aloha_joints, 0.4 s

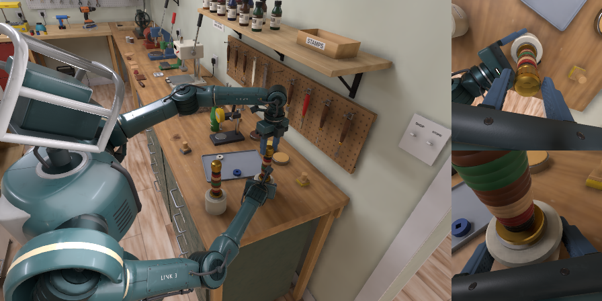R joints 55 -8 -57 50 -126 32 -17, 625 190 39, 50 72 -49, 82 -57 1, 80. L joints 106 16 -103 43 -73 96 132, 620 183 217, 0 0 -100, 96 28 0, 44. Torso joints 416. Base. Camera 235 -525 778, 24 77 -59, 96 -27 3
[1.851, 0.278, -1.801, 0.746, -1.282, 1.668, 2.306, 0.40, 0.960, -0.141, -0.990, 0.879, -2.199, 0.566, -0.290, 0.73, 0.416, 0.000, 0.000, 0.000]

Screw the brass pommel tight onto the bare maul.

[1.854, 0.277, -1.810, 0.745, -1.274, 1.666, 2.505, 0.40, 0.960, -0.141, -0.990, 0.879, -2.200, 0.565, -0.289, 0.65, 0.416, 0.000, 0.000, 0.000]
